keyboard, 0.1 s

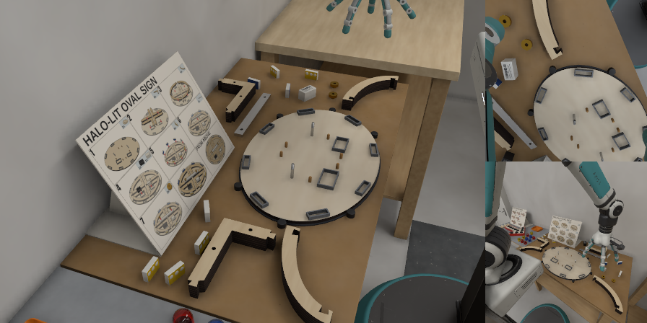R 339 499 1296, 0 100 0, -27 0 -96, 158, tips 0 -90 147, 111 -36 131, 53 73 147, -53 73 147, -111 -36 131. Base. Camera 786, 0 60 80, 100 1 0

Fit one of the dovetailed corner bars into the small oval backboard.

> r1 s1
